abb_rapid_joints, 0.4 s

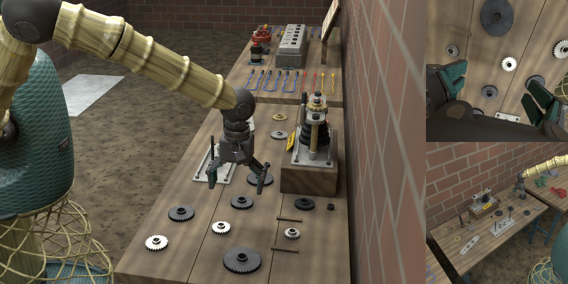R joints 140 17 25 96 -33 -56 -59, 778 -151 134, -1 1 -100, -100 0 1, 111. Torso joints 499. Base. Camera 971 -1181 784, -21 87 -44, 97 23 -3
MoveAbsJ [140.0,16.5,25.2,96.0,-33.4,-56.0,-58.9], vmax, fine, tool0;
g_MoveTo 111.2;
Set_torso [499.0];
Set_base [0.0,0.0,0.0];

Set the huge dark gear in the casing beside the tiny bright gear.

MoveAbsJ [137.1,21.4,21.2,92.6,-36.2,-55.8,-65.1], vmax, fine, tool0;
